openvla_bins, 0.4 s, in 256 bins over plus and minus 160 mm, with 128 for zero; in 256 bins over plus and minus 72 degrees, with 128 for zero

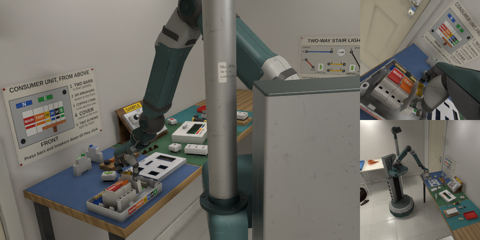R -173 182 1095, 4 94 35, -81 -17 56, 25, tips 9 18 123, 15 71 125, 7 45 63. Base. Camera 586, -6 -95 -31

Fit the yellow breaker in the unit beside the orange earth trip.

125 136 127 124 131 130 27 128 128 128 128 128 128 128 128 128 128 128 128
